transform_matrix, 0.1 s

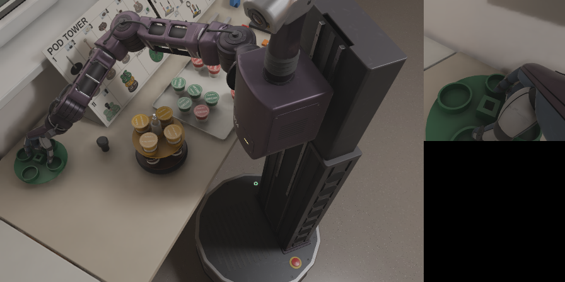R 644 -244 57, 32 38 -87, 77 -63 0, 35, tips 13 6 105, 13 71 105, 5 37 56, -8 33 51, -17 33 46. Base. Camera 381 470 999, -20 -52 -83, -93 36 0
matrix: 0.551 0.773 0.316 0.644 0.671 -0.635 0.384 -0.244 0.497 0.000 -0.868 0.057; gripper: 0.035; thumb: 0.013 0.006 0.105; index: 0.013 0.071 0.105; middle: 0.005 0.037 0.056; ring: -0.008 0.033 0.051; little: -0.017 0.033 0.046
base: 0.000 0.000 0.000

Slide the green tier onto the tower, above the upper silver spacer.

matrix: 0.338 0.921 0.193 0.603 0.799 -0.389 0.459 -0.220 0.498 -0.001 -0.867 0.089; gripper: 0.020; thumb: 0.014 0.026 0.103; index: 0.015 0.050 0.102; middle: 0.005 0.037 0.054; ring: -0.009 0.033 0.049; little: -0.017 0.033 0.044
